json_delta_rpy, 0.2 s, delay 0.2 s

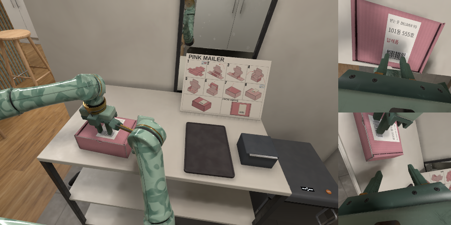R 541 -151 142, 70 30 -65, 69 -5 72, 70. L 570 -4 100, 11 -1 -99, -8 -100 0, 30. Base. Camera 110 -288 597, 78 7 -63, 13 -99 5

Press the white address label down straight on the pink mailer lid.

{"left": {"position": {"x": 7.7, "y": 37.3, "z": 19.9}, "rotation": {"roll": -3.0, "pitch": 0.7, "yaw": -0.5}, "grip": 0.65}}
